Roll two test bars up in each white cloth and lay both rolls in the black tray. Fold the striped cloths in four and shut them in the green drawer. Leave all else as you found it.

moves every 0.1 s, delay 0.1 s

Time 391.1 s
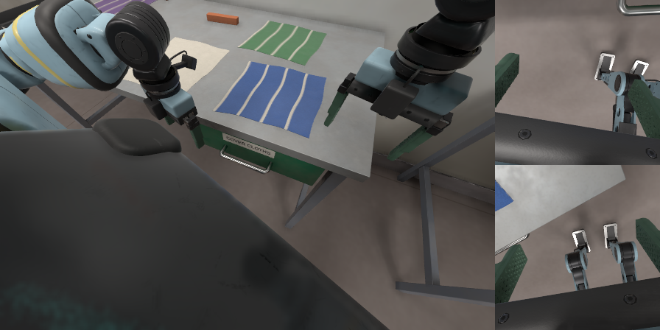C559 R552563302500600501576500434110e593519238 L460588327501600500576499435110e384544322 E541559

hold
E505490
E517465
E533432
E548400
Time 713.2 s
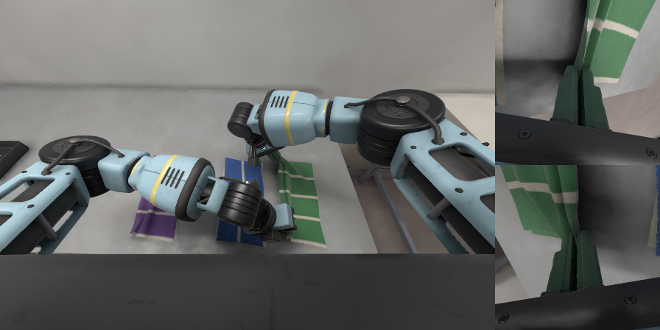C555 R528623340557582499418557501003e560551303 L528624281557582499582443499003e422570298 E500555

L498501500
hold
hold
R500500500500500499500
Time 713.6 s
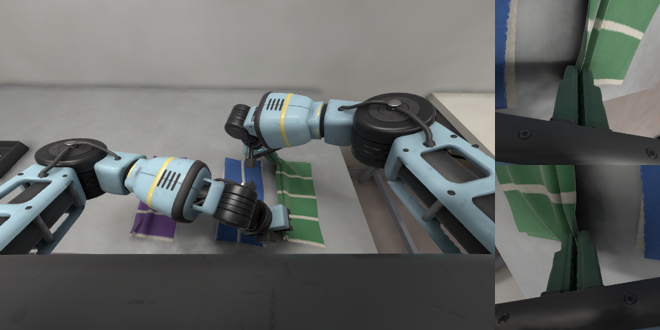C555 R527624340557582499418557501003e558552303 L526625282557582499582443499003e420570297 E500555

hold
hold
hold
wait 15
L499500500500500499500
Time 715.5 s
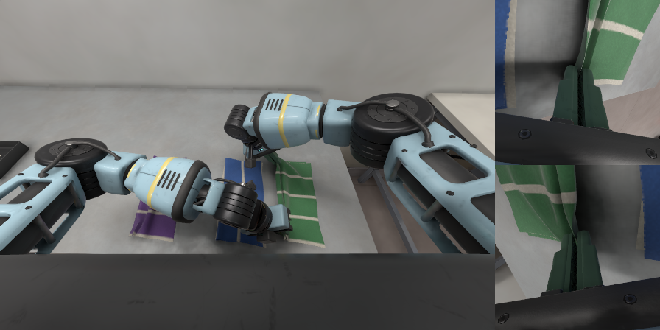C555 R527624340557582499418557501003e558552303 L527625282557582499582443499003e420570297 E500555

R499500500500500498500 L498500500500500497500
R497499500500500495500 L498500500500500495500
R495498500500500492500 L496499500500500493500
R494498501500499491500 L494498500500500491500
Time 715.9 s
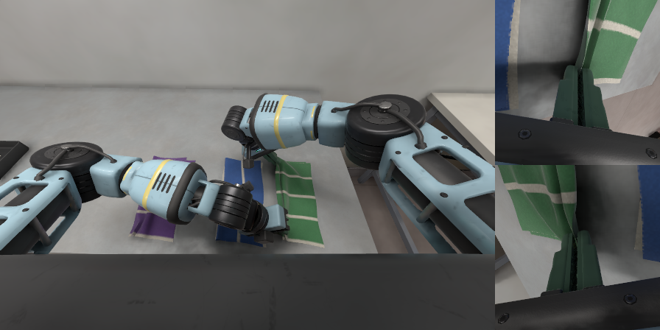C555 R526623340561579499421561501003e555553303 L526625282561579499579439499003e417572296 E500555

R495499501500499491500 L495498500500500492500
R497499500500500493500 L497499499499500494500
R499499500
L500500500500500499500
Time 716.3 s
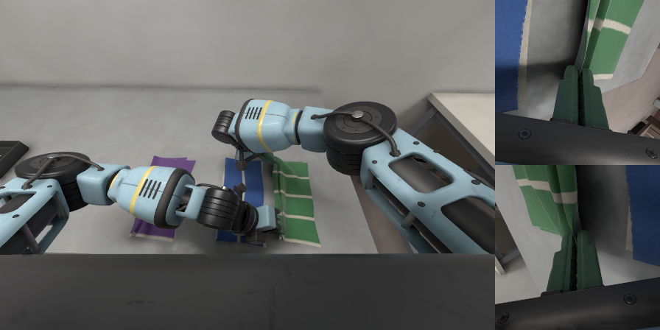C555 R525623340570572499428570500003e547555301 L524624282569572499572431499003e410575293 E500555

hold
hold
R500500500500500500517 L500500500500500500517
hold
hold
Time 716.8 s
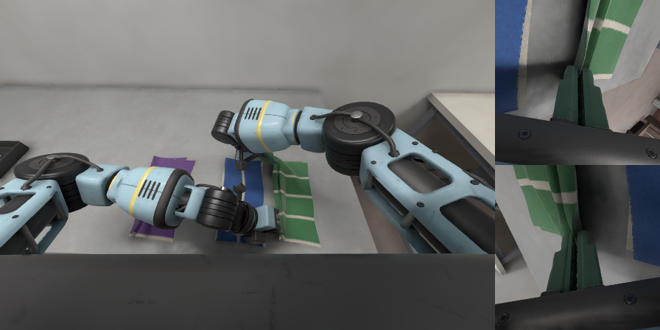C555 R524623340570571499429570501004e546555301 L524624282569572499572431499008e410575292 E500555

hold
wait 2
R497498500 L498499500
R495496500500500501500 L495496500
R491493501 L491493500500500501500
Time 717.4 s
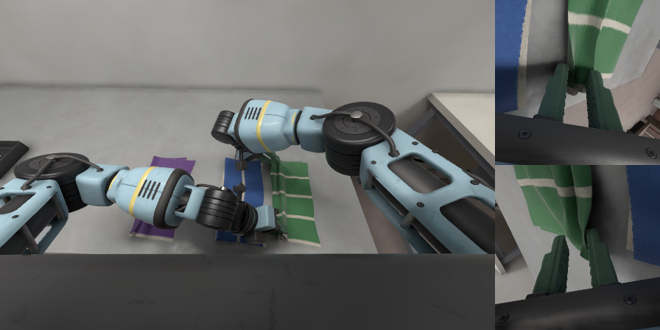C555 R524623340570571499429570500020e546555301 L523624282569572499572431499020e409575292 E500555

R488490501501500502500 L488490500500500502500e491487503
R486488501501500504500 L486488500500500503500e491483504
R488487501501501505506 L485487500500501505506
R491486503501503508500 L486486500501503508500
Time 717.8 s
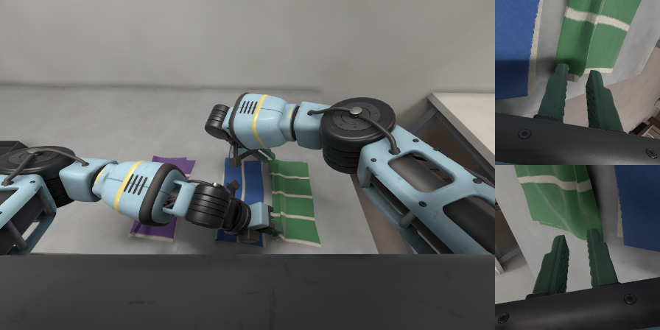C555 R519618340567574500426567501020e544553301 L519619281567574500574433499020e406570293 E500555

R495485505501504511509 L486485500502504511506
R499484505501504513500 L487484499502504513500
R500484505502505515506e526485506 L488483500501505515506
R500483506502505515500e527485504 L488483500501505515500
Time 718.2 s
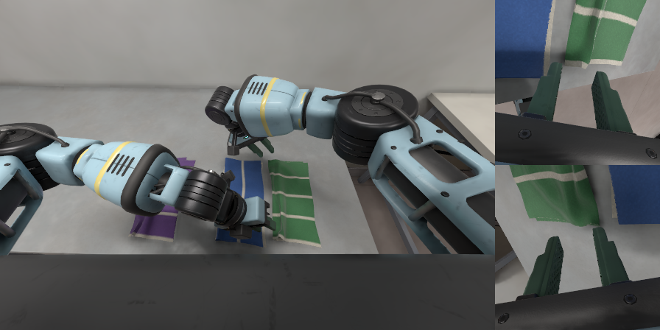C555 R517612342555583498417555506031e550548303 L512613281556583498583444494032e407558297 E500555

R499483506501505514506e525489502 L488482500501505515505
R499483505500505514500e522490502 L487483499501506514500
R499484505500505513500e520492501 L488484500501505513500
R499488504500504510500 L491488500500503510500
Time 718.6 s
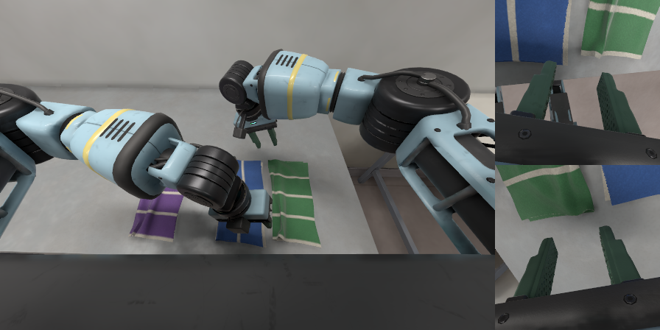C555 R516604344536593496408536514043e561542304 L507605281536593496592464486043e413545300 E500555

R500494502500503506500 L495493499500502507500
R500497501 L497497500
L499499501500501501503
R500500500500500500500
